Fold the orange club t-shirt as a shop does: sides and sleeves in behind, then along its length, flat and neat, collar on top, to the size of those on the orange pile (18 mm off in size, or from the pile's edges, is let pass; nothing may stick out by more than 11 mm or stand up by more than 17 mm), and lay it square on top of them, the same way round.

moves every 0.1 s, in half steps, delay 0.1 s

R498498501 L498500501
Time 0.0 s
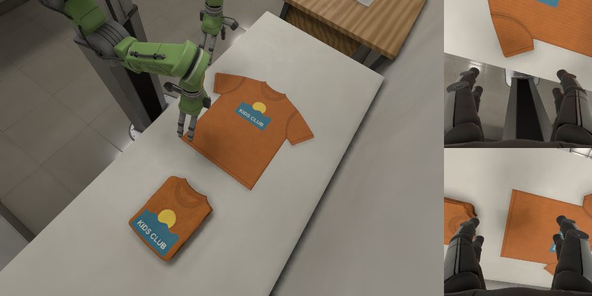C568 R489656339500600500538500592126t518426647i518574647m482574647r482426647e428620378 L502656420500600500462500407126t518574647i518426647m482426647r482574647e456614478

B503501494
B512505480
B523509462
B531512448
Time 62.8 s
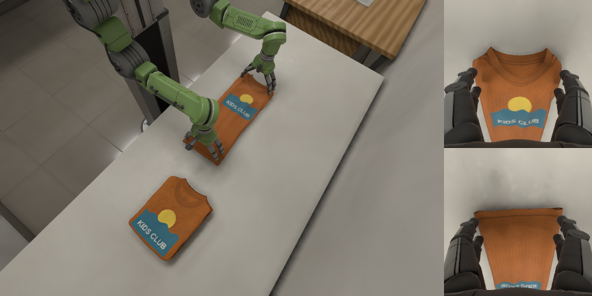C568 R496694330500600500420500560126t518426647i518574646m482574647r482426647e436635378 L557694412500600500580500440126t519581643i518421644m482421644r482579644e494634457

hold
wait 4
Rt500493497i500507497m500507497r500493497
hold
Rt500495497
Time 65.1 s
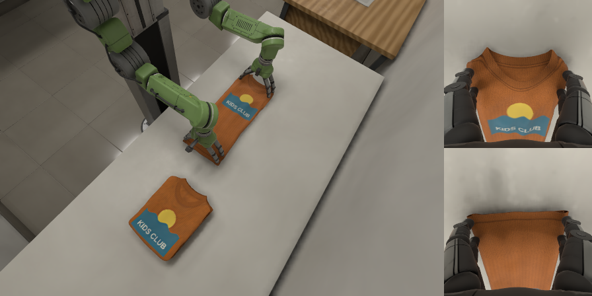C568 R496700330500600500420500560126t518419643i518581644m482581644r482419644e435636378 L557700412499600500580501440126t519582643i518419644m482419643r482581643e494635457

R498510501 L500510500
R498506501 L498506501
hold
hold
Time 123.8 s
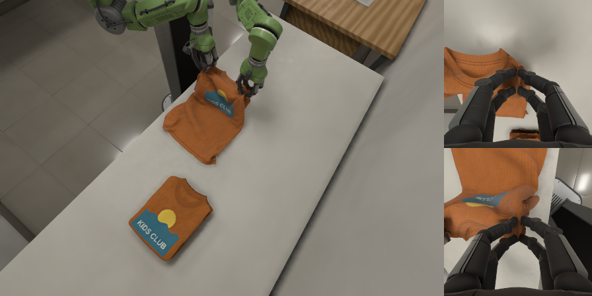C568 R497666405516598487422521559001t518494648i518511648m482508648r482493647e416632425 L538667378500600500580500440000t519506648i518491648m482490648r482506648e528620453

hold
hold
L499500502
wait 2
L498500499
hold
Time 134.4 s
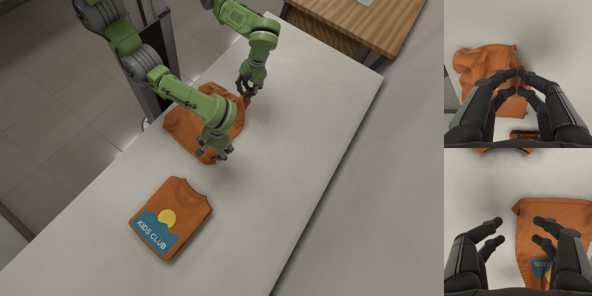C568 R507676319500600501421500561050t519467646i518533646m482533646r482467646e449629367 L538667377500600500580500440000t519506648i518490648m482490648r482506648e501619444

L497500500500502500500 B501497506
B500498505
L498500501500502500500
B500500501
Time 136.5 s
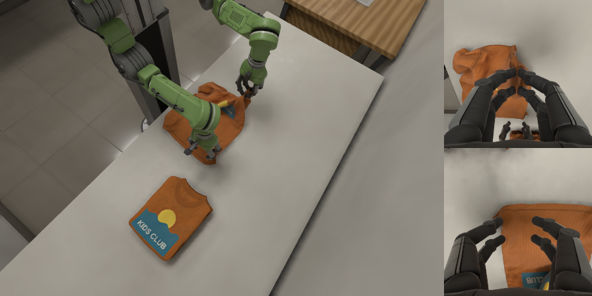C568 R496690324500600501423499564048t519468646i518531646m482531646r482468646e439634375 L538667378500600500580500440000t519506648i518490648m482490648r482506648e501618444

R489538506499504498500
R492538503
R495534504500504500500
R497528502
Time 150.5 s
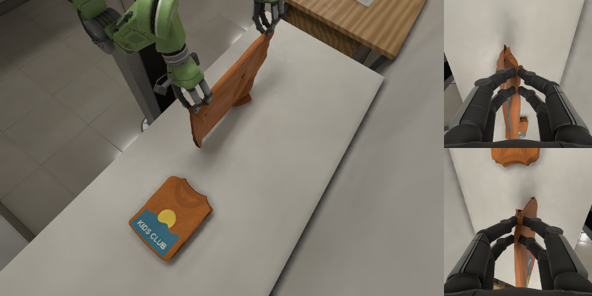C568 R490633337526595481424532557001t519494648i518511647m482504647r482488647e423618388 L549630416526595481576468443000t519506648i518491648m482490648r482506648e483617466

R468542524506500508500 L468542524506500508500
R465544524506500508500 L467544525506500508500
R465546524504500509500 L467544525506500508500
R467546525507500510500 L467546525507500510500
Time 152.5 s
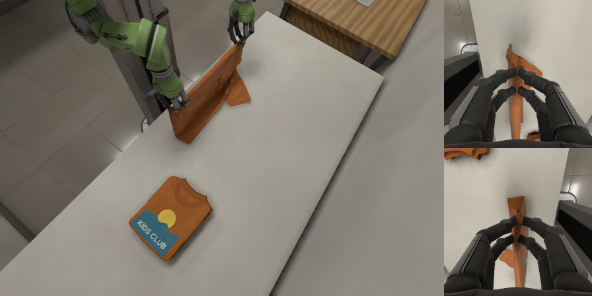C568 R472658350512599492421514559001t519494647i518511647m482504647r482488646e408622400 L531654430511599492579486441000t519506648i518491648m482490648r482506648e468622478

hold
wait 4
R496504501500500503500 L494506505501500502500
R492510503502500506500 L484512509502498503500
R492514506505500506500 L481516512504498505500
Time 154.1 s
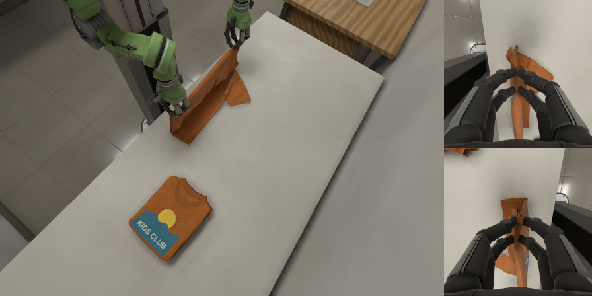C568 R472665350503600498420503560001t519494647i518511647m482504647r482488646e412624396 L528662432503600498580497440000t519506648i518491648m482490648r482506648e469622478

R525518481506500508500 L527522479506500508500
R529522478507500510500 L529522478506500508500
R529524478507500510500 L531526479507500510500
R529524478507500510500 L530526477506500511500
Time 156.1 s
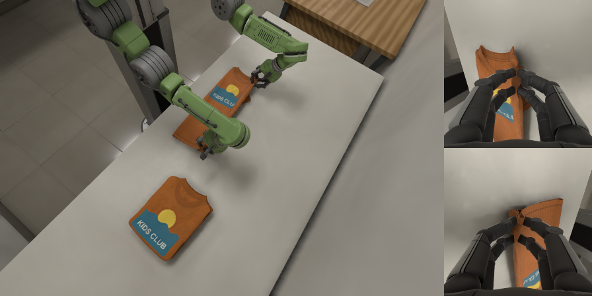C568 R500695329467591524427459554001t519494647i518511647m482504647r482488646e460624360 L557694410466591525573542446000t519506647i518490648m482490648r482506648e516625441

R511518492504500505500 L513520490504500505500
R508514494502500503500 L508514494502500503500
R504510495501500502500 L505510496
L502506499500500500500
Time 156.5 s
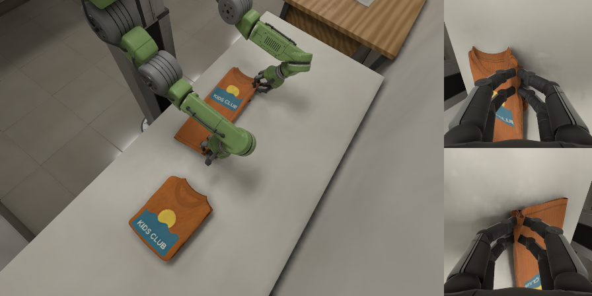C568 R502698328463589527428455553001t519494647i518511647m482505647r482489646e465624356 L559698409464589527572545447000t519505647i518490648m482490648r482506648e521625437

R500500500 L500500500
hold
R498498501
hold
hold
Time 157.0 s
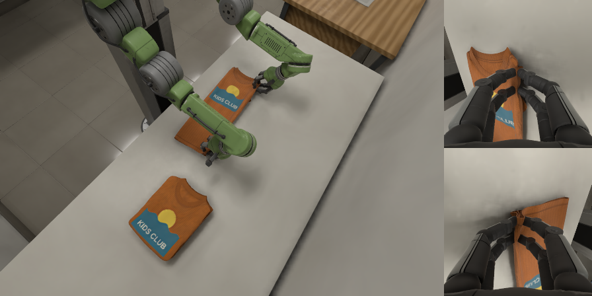C568 R502698327464589527428455553001t519494647i518511647m482505647r482489646e465624356 L559698409464589527572545447000t519505647i518490648m482490648r482506648e522625437

hold
R497498502 L497498502
hold
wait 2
R502500499501500502500 L502502499501500502500
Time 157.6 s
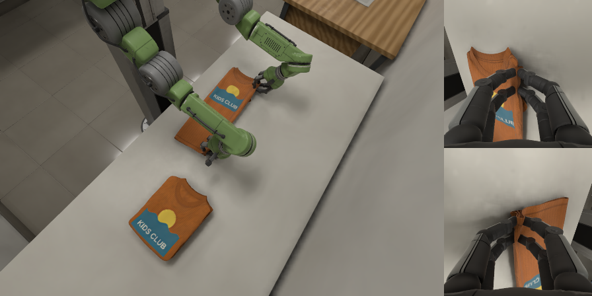C568 R502698328464589526428455553001t519494647i518511647m482505647r482489646e465624356 L559698409464589527572545447000t519505647i518490648m482490648r482506648e521625437

R505504496502500503500 L506504498502500503500
R506506495502500503500 L508506497502500503500
R505506496502502503500 L505508496
R503506498502502503500 L505508496501500502500
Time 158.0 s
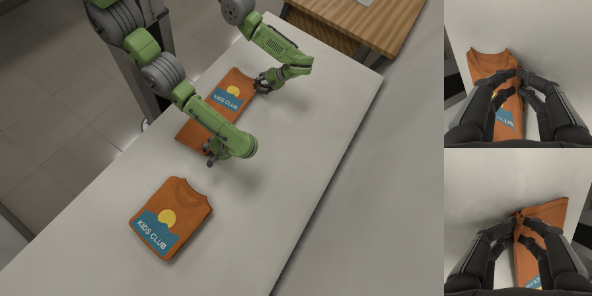C568 R503699327462588528429453552001t519494647i518511647m482505647r482489646e468622354 L560699408462588528571547447000t519505647i518490648m482490648r482506648e524624435

R503504498 L502508499502500503500
hold
R498500501 L498500501
hold
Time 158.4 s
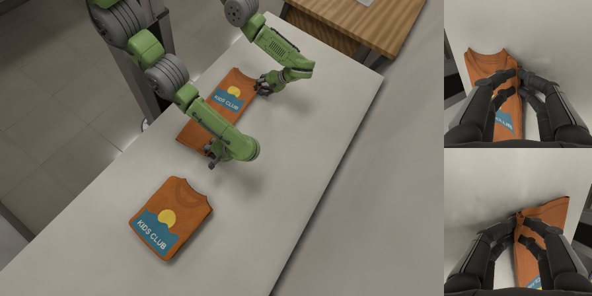C568 R504701326461587529430451553001t519494647i518511647m482505647r482489646e469622353 L561700407461587529570549448000t519505647i518490648m482490648r482506648e526623434

hold
R498498501499500496500t500528482i500460474m500463473r500537477 L498498501496500495500t500472482i500541472m500540473r500459470
R497498502497500492500t500519488i500469482m500473482r500528484 L498498501494500492500t500481488i500531481m500531481r500470480
R497496502493500490500t500501496i500490494m500496494r500509495 L498496501492500489500t500499496i500509493m500509493r500493493
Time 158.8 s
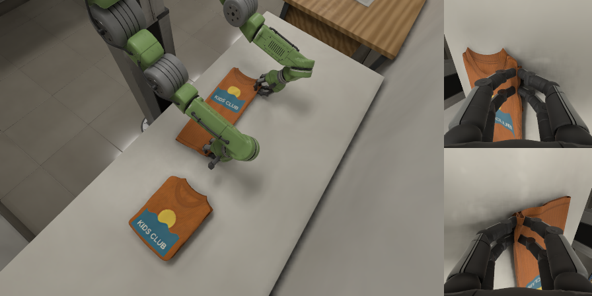C568 R504701326463589528429454553001t519494647i518511647m482505647r482489646e467623354 L561700407463589527571546447000t519506647i518490648m482490648r482506648e524625435

R498494501489500486500t500488499i500506499m500512499r500494500 L498494501489500486500t500512499i500493498m500493498r500511498
R498494501487500482500t500487500i500510500m500514500r500491501 L498494501488500484500t500513500i500489499m500490499r500513499
R498496501487500482500t500488501i500512501m500514501r500489502 L498494501487500482500t500512501i500487501m500489501r500514500
R502496499487500482500t500496501i500506501m500507501r500495501 L502496499485500481500t500504501i500494501m500495501r500507501
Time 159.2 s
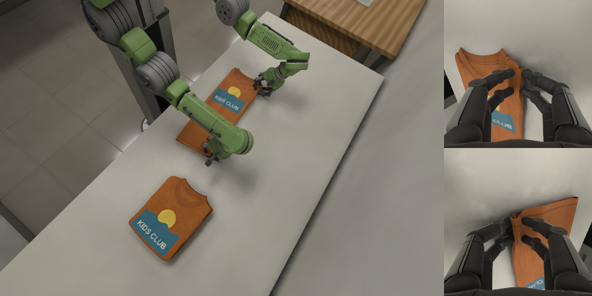C568 R504700326474594520424467556021t519481647i518518647m482518646r482482647e460627360 L561700407474595519576533443021t519519646i518482646m482482646r482518646e517628441

R505496496485500481500i500501500m500501500r500499500 L505498496485500481500r500502500
R506498495488500481500t500502500 L506498495487500482500t500499500i500501500m500501500r500499500
R508498494489500483500 L508498494488500484500
R510496493490500487500 L510496493490500487500
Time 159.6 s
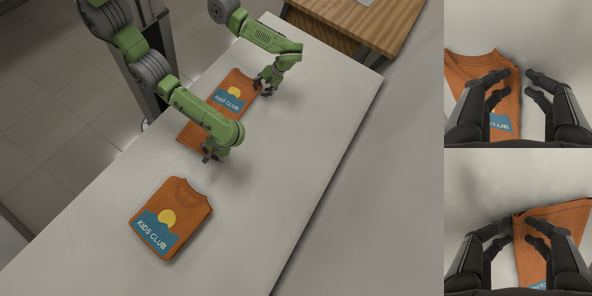C568 R506699325487598511421483559022t519481647i518519647m482519646r482480647e453630365 L563699406486599510579517441023t519519647i518481647m482481646r482520646e510631446

R511496492493500490500 L511496492494500492500
R514496489494500492500 L514496489494500492500
R516496488495500494500 L516496488494500492500
R516494488495500494500 L516496488494500492500
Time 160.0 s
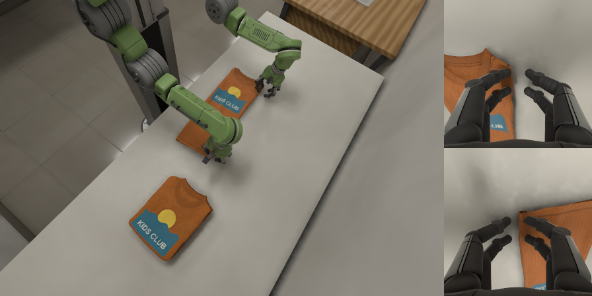C568 R509699322492600506420490559022t519481647i518519647m482519646r482480647e453631365 L567699403492600505580509440022t519519647i518481646m482481646r482519646e510632446

R516494488494500492500 L516494488494500492500
R514492489495500494500 L514490489495500494500
R513488490496500495500 L514486489496500495500
R513480490496500495500 L514480492499500496500
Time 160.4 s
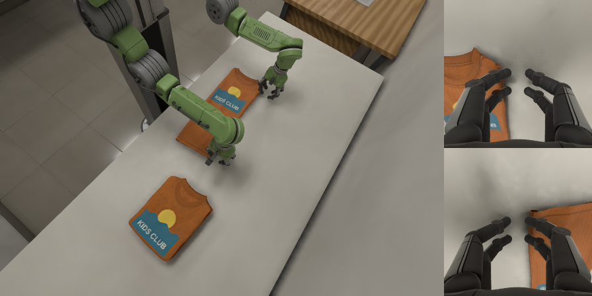C568 R513697319497600503420496560022t519481647i518519647m482519646r482480647e454631365 L570697400497600502580504440022t519519647i518481646m482481646r482519646e510632446

R511472492496500495500 L511474494499500496500
R508462494496500495500 L508462494496500495500
R503458498 L502458496
R500472500499500498500 L502472499498500497500
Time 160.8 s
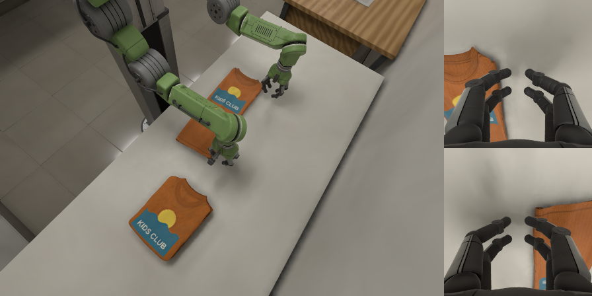C568 R515690318500600501420499560022t519481647i518519647m482519646r482480647e454630365 L572690399500600500580500440022t519519647i518481646m482481646r482519646e511630445

L498490501
hold
hold
hold
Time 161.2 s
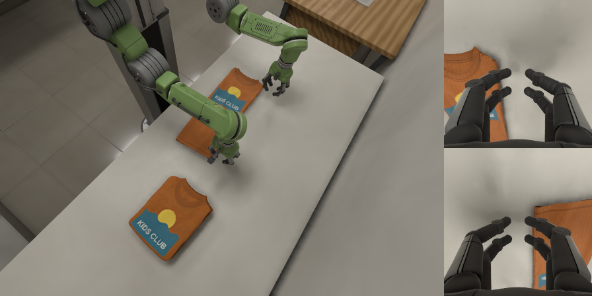C568 R515689318500600501420500560022t519481647i518519647m482519646r482480647e454629364 L572689399501600500580499440022t519519647i518481646m482481646r482519646e510630446

hold
B500502496
B499507485
B497514469
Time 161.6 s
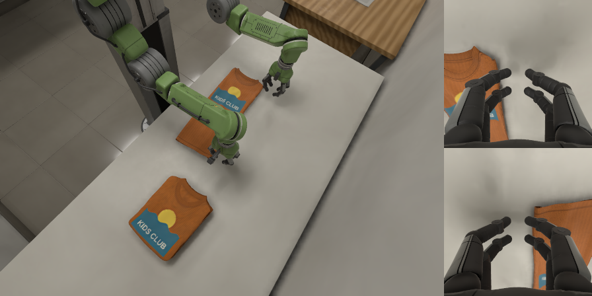C568 R514689317500600501421500561022t519481647i518519647m482519646r482480647e453629365 L572689397501600500579499439022t519519647i518481646m482481646r482519646e511630446

B496520453
B496526441
B496529434
B495531430
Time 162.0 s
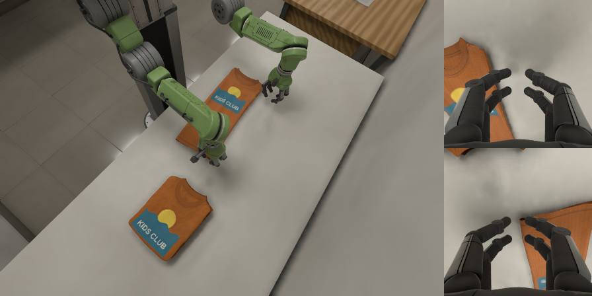C568 R499689317500600501432500573022t519481647i518519647m482519646r482480647e447629374 L570689387501600500568499427022t519519647i518481646m482481646r482519646e518630444

B495530431
B496528436
B497524446
B497518459
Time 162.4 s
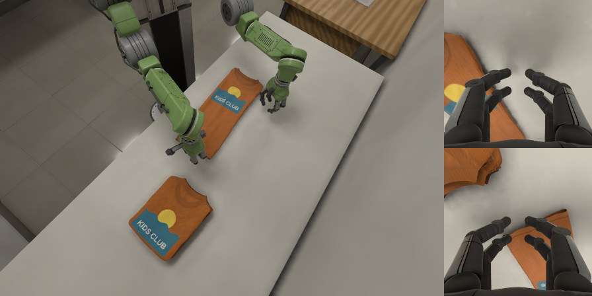C568 R483689320500600500447500585022t519481647i518519647m482519646r482480647e443629385 L566689375500600500553499415022t519519647i518481646m482481646r482519646e525630441

B498511475
hold
hold
hold
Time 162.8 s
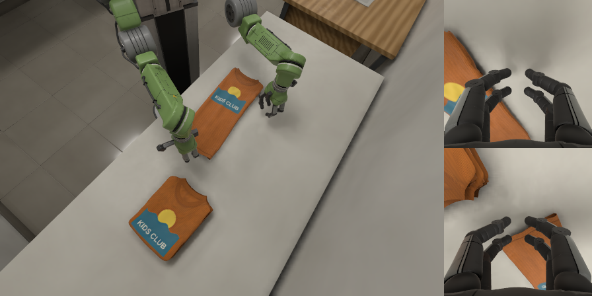C568 R480689321500600500450500587022t519481647i518519647m482519646r482480647e442629388 L565689372500600500550500413022t519519647i518481646m482481646r482519646e526630440

hold
hold
hold
R501496507500506500500t500496500i500503500m500504500r500497500 L499498502500506500500t500504500i500496500m500496500r500504500
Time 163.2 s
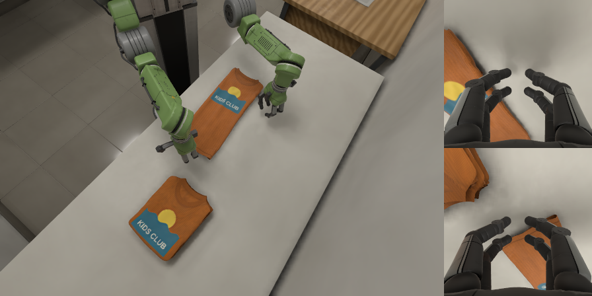C568 R479689321500600501450500587022t519481647i518519647m482519646r482480647e442629388 L564689372500600500550499413022t519519647i518481646m482481646r482519646e526630440

R499494513500514500500t500490500i500509500m500509500r500491500 L495494502500514500500t500510500i500490500m500490500r500510500
R501494519499520497500t500486500i500514500m500514500r500486500 L491492500499520502500t500515500i500485500m500485500r500514500
R502492526499522497500t500484500i500517500m500517500r500483500 L488492500499522502500t500517500i500483500m500483500r500517500
R502490533501524498500t500483500i500518500m500518500r500482500 L487490499501524503500t500517500i500482500m500482500r500518500
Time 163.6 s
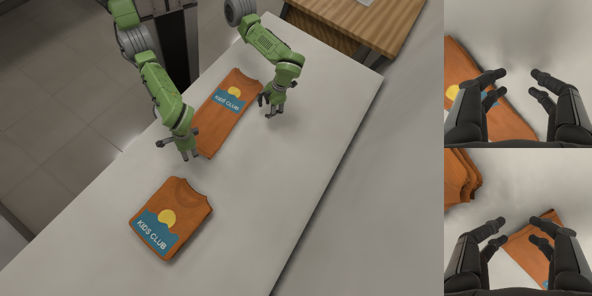C568 R480688324502600500462501592050t519466647i518532647m482532647r482468647e441630391 L563688372500600499538500407052t519534647i518467647m482467647r482533647e526630440

R504488539501526498500t500483500i500519500m500518500r500482500 L482488499501526503500t500517500i500482500m500482500r500518500
R509488546501528498500t500483500i500519500m500518500r500482500 L478488499499528502500t500517500i500482500m500482500r500518500
R511488554501530498500t500482500i500518500m500518500r500482500 L473488499499530502500t500517500i500482500m500482500r500518500
R512490557501530498500t500483500i500518500m500518500r500482500 L471488498501530503500t500517500i500482500m500482500r500518500
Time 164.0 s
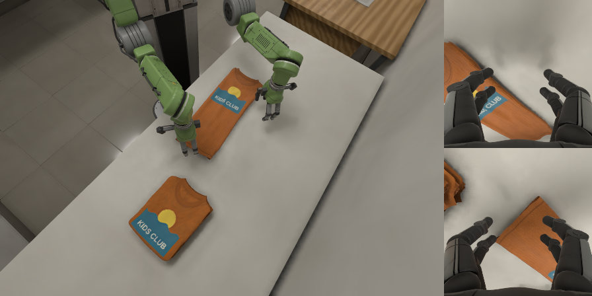C568 R482686333503600500482501598096t519444647i518556647m482555647r482445647e438632398 L559685371498600500518500402097t519557647i518444647m482444647r482556647e525629440

R512490557501532498500t500488499i500513499m500514499r500486499 L470490500501532503500i500487500m500487500r500513500
R514492558501532498500t500492499 L469492499501532503500t500508499
R515492559499532497500m500503500 L467492498499532502500
R517494560499532497500t500499500 L466494499499532502500t500501500
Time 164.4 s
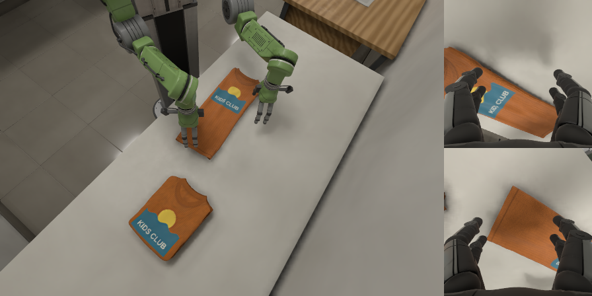C568 R485684346504600498505501600122t519430646i518568646m482569646r482432646e434633406 L552684371497600501495500400123t519570646i518431647m482431647r482569647e524628441

R520496559501532498500i500501500 L466496499501532503500
R520498559501532498500 L466496499501532503500
R520498559502532497500 L466498499501532503500t500499500
R521500557502530497500 L465500501501530503500
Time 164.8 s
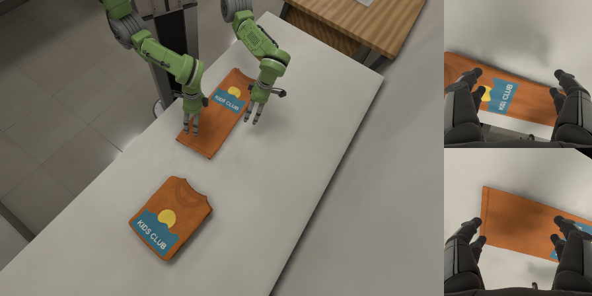C568 R489683358505600497529501596122t519431647i518569646m482569647r482431646e430634411 L545683370495600502471501404122t519569647i518431647m482431647r482569647e522628441

R522502556501528498500 L465500501499528502500
R521502553501526498500 L467502502499524502500
R521504553501524498500 L469506503501522503500
R522506551501520498500 L469506501501522503500
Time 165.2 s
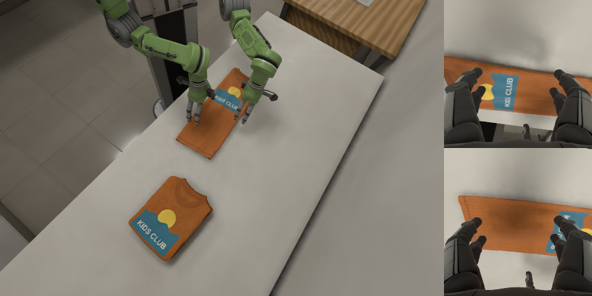C568 R494684369505600496547501588122t519431647i518569646m482569647r482431646e427635413 L538684370495600503454500411122t519569647i518431647m482431647r482569647e520628442

R524508548501516498500 L469508501499518502500
R523510545501512498500 L471510502499512502500
R523510540501506498500 L475510504
R522512538 L477512503
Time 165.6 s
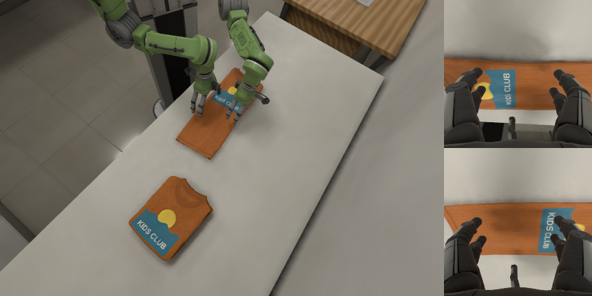C568 R499686378505600495555501584122t519431647i518569646m482569647r482431646e426636412 L532686371494600504445500416122t519569647i518431647m482431647r482569647e519628443

R520514534 L479514504
R518514529 L482514504
R517514523 L486514504
R514512517 L491512504
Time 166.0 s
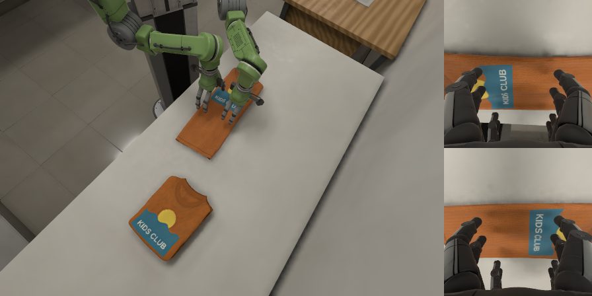C568 R503689384505600496555501584122t519431647i518569646m482569647r482431646e427636412 L528689371494600504445500416122t519569647i518431647m482431647r482569647e518629445

R510512510 L494510503
R507508508 L494508503
R505506507 L496506503
hold
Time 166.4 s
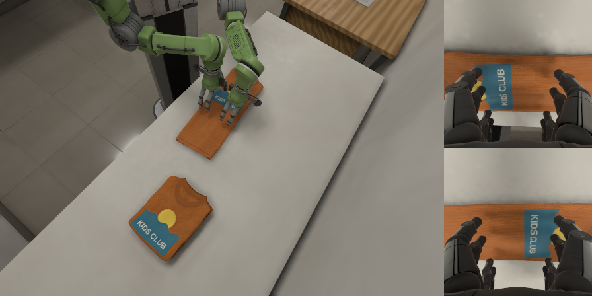C568 R505691386505600496555501584122t519431647i518569646m482569647r482431646e428637411 L527691372494600504445500416122t519569647i518431647m482431647r482569647e518630445

L499500502
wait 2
R499506502 L499506502
R497512501 L499512502
R497518501503500499500 L499518502501502498500
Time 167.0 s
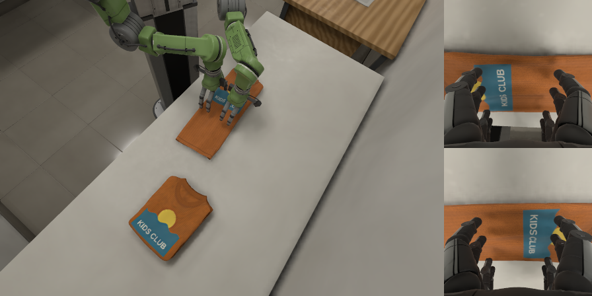C568 R505692386506600496555500584122t519431647i518569646m482569647r482431646e428637411 L527693372494600504445500416122t519569647i518431647m482431647r482569647e518630445

R498522499 L498522499
R500524500 L497524501499500497500
R499522502 L499522502499500497500
R498520503501500498500 L499520502
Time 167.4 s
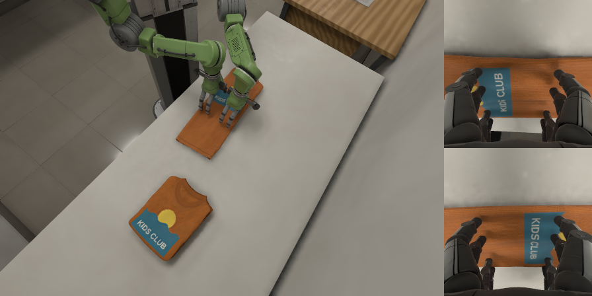C568 R505697386506600497555499584122t519431647i518569646m482569647r482431646e428638411 L527697371495600504445501417122t519569647i518431647m482431647r482569647e518631445

R499516502 L499514502
L499508502
hold
R499498502500500500500
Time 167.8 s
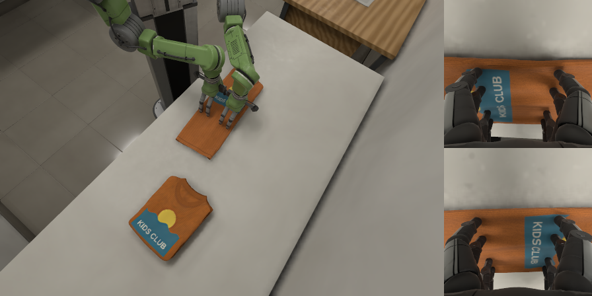C568 R505700386506600498555498584122t519431647i518569646m482569647r482431646e428638412 L527700371496600504445501417122t519569647i518431647m482431647r482569647e518632445

hold
R499500502
R499502502 L499502502
R499504502 L499506502
L499508502
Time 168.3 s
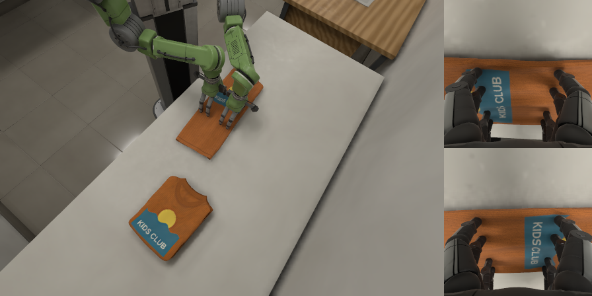C568 R505701386506600498555498584122t519431647i518569646m482569647r482431646e428638412 L527701371496600504445501417122t519569647i518431647m482431647r482569647e518632445

R500504500 L499508502
L498508503
R499502502 L498508503
R499502502
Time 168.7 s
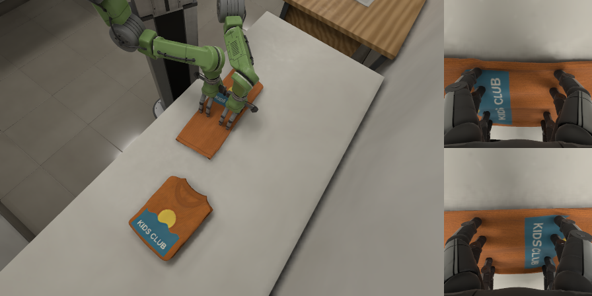C568 R505701386506600498555498584122t519431647i518569646m482569647r482431646e428638411 L527702371496600504445501417122t519569647i518430647m482431647r482569647e518632445

Rt499500500 Lm500500499
R500504500 L498508503r500500499
hold
Rt500501500 Li500501499r500501499
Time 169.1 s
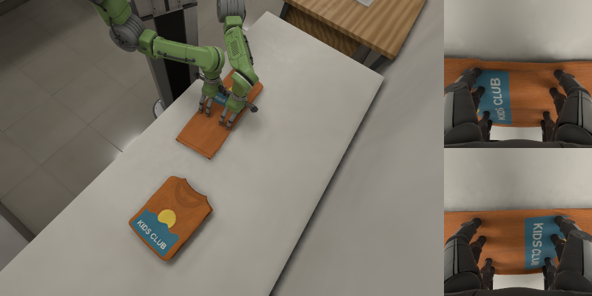C568 R505702386506600498555499584123t518430646i518569646m482569647r482431646e428638411 L527702371496600504445501417123t519569647i518430647m482430646r482569646e518632445

R500504500 Lt500501500i500502500m500501501r500501500
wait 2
Rt500502501
hold
Rt500505501i500496501m500498500r500504501 Lt500497500i500506501m500504500r500496500
Rt500506500i500494500m500496499r500506500 Lt500495500i500507501m500506500r500494500
Rm500496500 Lr500494500
R497504501t500505500i500495500m500495500r500505500 Lt500495501i500507501m500506501r500494501
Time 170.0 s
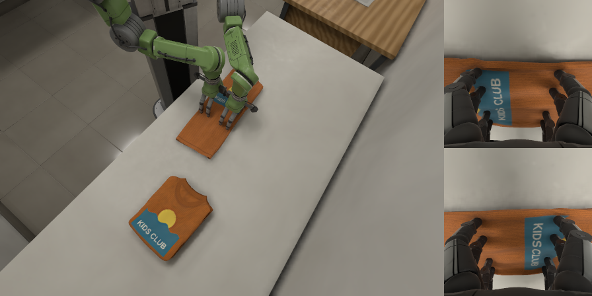C568 R505702386506600497555499584116t518433646i518566646m482566646r482435647e428638411 L527702371496600504445501417119t519567646i518433646m482433646r482565646e518632445

R499506502i500494500m500494500r500506500 Li500507501m500507501r500494501
Rt500504501i500494500r500506500 Lt500496501i500507501r500494501
R499504502t500505501i500494500m500495500r500506500 Lt500495501i500507501m500506501r500495500
Rt500506501i500494500m500494500r500506500 Li500507501m500506500r500495500
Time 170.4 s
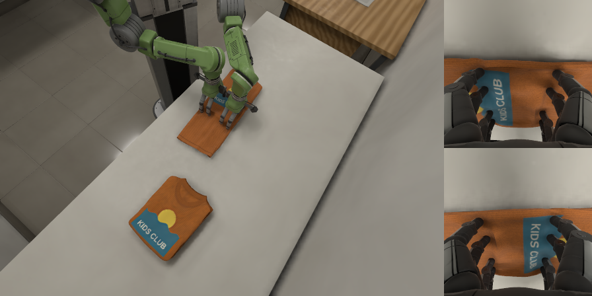C568 R505702386506600497555499584110t518435646i518560646m482560646r482441646e428638411 L527702371496600504445501417113t519565646i518436646m482438646r482560647e518632445

Rt500506501i500493501r500506501 Lt500495500i500507501r500495500
Rt500506501i500493501m500494501r500506501 Lt500495500i500507501m500506500r500495500
R497506501t500506501i500493501m500494501r500506501 Lt500495500m500506500r500495500
Rt500506500m500494500r500505500 Lt500495500i500507500m500507500r500494500
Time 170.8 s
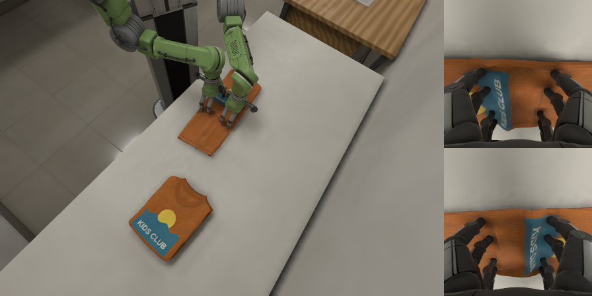C568 R505702386506600497555499584100t518439646i518555646m482555647r482446647e428638411 L527702371496600504445501417106t519561646i518439646m482442646r482556646e518632445

Rt500507500i500495500 Lt500495501i500507501m500507501
Rt500507501i500495500m500495500r500504500 Lt500495501i500507501m500507501r500494501
Rt500506501i500495500m500495500r500505500 Li500508501m500507501r500494501
Rt500507500i500494500m500494500r500505500 Lt500495500
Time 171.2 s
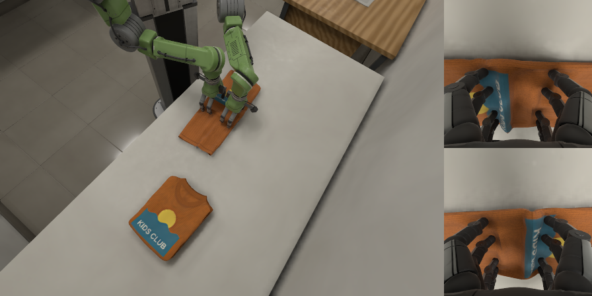C568 R505702386506600497555499584092t518443646i518551646m482550646r482450647e428638411 L527702371496600504445501417099t518557647i518443646m482447646r482551647e518632445

R499504502t500507500i500494500m500495500r500505500 Lt500495500i500507501m500506500r500495500
Rt500507500i500494500m500495500r500505500 Lt500495500i500507501
R498506499i500494500m500494500r500505500 Lt500495500m500505500r500496500
R498506499t500505500i500494500r500505500 Lm500506501r500495500
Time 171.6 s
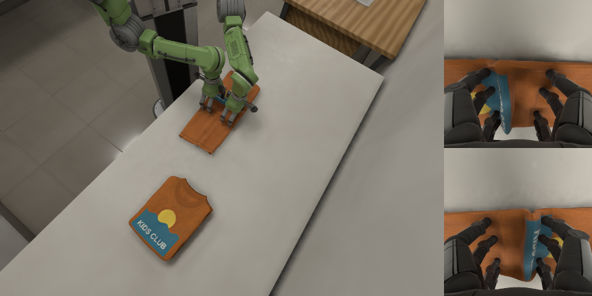C568 R505702386506600497555499584080t518449646i518546646m482545646r482455646e428638411 L527702371496600504445501417091t518553646i518447646m482451646r482548647e518632444

Rt500506500i500494500m500495500r500505500 Lt500495500i500506500r500495500
Rt500506501i500494501m500495500r500505500 Lt500495500m500506500r500495500
Rt500506501i500495501m500495500r500505500 Li500507501r500495500
Rt500506500i500495500m500495500r500505500 L499506502t500496500i500507501m500505500r500495500
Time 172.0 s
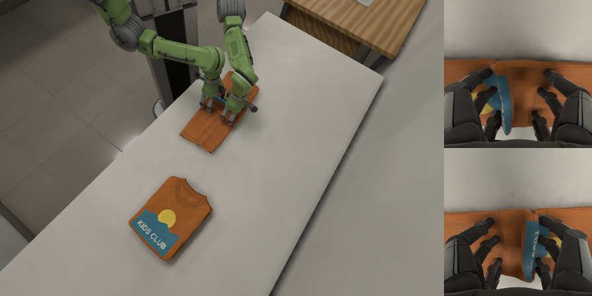C568 R505702386506600497555499584071t518454646i518541646m482540646r482459646e428638411 L527702371496600504445501417083t518548646i518450646m482454646r482543647e518632444

Rt500505500i500495500m500495500r500505500 Lt500496500i500507501m500505500r500495500
Rt500505500i500495500m500495500r500505500 L501508503t500496500m500505500r500495500
Rt500505500i500495500m500495500r500505500 Lt500496500i500506500m500505500r500495500
Rt500505500i500495500m500495500r500505500 Lt500495500m500505500r500495500
